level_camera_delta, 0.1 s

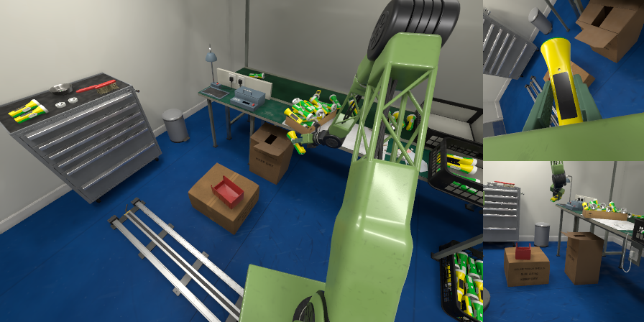R 310 691 804, -51 64 57, 86 38 34, 35. Base. Camera 1597, 0 73 69, 100 0 0

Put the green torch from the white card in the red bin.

R501500500500500500489 B504510562
